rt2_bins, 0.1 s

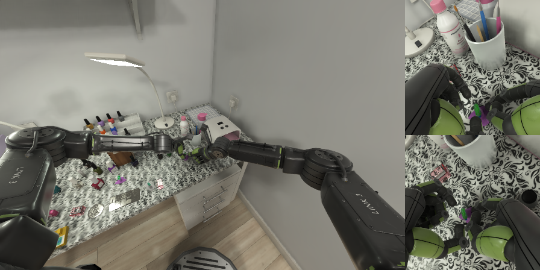R 495 137 800, -26 83 -50, 77 -13 -62, 0, tips 33 78 95, 28 110 121, 5 40 64, -10 37 59, -22 37 55. L 542 157 792, 6 -29 -96, -96 -27 2, 17, tips 17 -24 106, 17 -69 108, 6 -44 74, -10 -41 66, -21 -40 59. Base. Head 7 42. Camera 107 11 1331, 73 9 -68, 12 -99 0

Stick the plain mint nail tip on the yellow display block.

0 128 128 128 128 128 128 255 128 128 128 128 128 128 128 128 128 128 128 128 128 128 128 129 128 127 128 128 129 210 128 128 128 128 128 128 128 128 128 128 128 128 128 128 128 128 128 128 128 128
